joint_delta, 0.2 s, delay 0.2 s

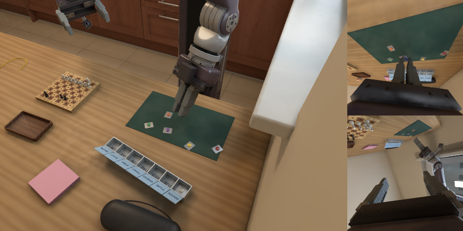R joints 15 55 39 97 -81 -88 -6, 408 -54 169, 39 92 -7, -91 40 9, 94. L joints 22 26 64 84 -35 -25 1, 439 280 57, 49 -7 -87, 21 98 4, 10. Torso joints 788. Camera 794 519 500, -54 -40 -74, -59 81 0

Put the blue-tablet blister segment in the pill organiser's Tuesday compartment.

R500500500500500500499500 L500645323424409589687499
